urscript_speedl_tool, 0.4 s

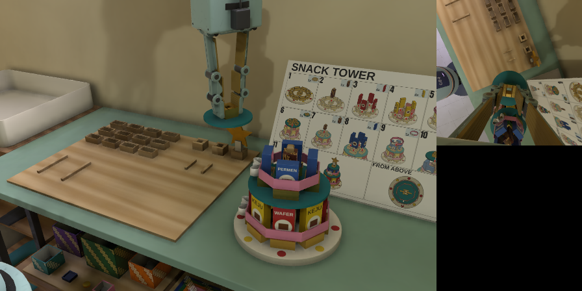R 9 326 842, -1 100 2, 86 0 50, 32. Camera 551, -2 45 89, 100 4 0

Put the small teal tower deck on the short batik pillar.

speedl(in_tool([-0.163, 0.028, -0.033, -0.01, 0.00, 0.67]), a=5)
rq_move(213)
